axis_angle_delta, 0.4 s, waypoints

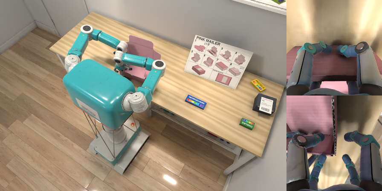R 324 101 80, 16 19 -97, -78 62 -1, 53, tips 0 -33 123, 33 0 123, 0 33 123, -33 0 124. L 412 139 27, 0 0 -100, 62 78 0, 13, tips 0 15 118, 15 0 119, 0 -12 116, -11 0 117. Base. Camera -380 -684 1322, 41 34 -84, 58 -82 -5

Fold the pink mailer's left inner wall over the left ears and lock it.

right position: 0.1 -0.4 0.4; rotation: -0.78 0.62 -0.10 1.3; thumb: 0.0 0.0 0.0; index: 0.0 0.0 0.0; middle: 0.0 0.0 0.0; ring: 0.4 0.0 -0.2
left position: 0.2 0.0 0.2; rotation: 0.32 -0.35 -0.88 0.6; gripper: 0.0; thumb: 0.0 -1.3 -0.8; index: -2.5 0.0 -1.9; middle: 0.0 2.0 -1.5; ring: 2.1 0.0 -1.6
base: 0.0 0.0 0.0
